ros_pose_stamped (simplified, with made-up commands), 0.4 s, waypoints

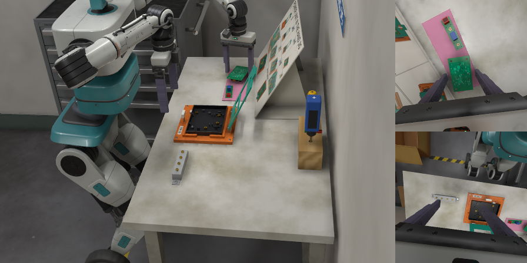R 331 -236 207, 0 0 -100, 0 100 0, 128. L 490 261 32, 0 0 -100, -96 26 0, 86. Base. Camera 699 -1531 1000, -18 80 -57, 98 17 -7
right_pose: {position: {x: 0.3310, y: -0.2364, z: 0.2073}, orientation: {x: 0.001, y: 1.000, z: 0.000, w: 0.001}}
right_gripper: {position: 0.1280}
left_pose: {position: {x: 0.4897, y: 0.2605, z: 0.0318}, orientation: {x: 0.607, y: -0.795, z: 0.000, w: 0.001}}
left_gripper: {position: 0.0865}
base: {forward: 0.0000, left: 0.0000, turn_left: 0.000}

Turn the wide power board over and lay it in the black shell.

right_pose: {position: {x: 0.3311, y: -0.2363, z: 0.2072}, orientation: {x: 0.001, y: 1.000, z: 0.000, w: 0.001}}
left_pose: {position: {x: 0.4896, y: 0.2605, z: 0.0288}, orientation: {x: 0.607, y: -0.795, z: 0.001, w: 0.001}}
left_gripper: {position: 0.0595}
base: {forward: -0.0001, left: 0.0000, turn_left: 0.000}
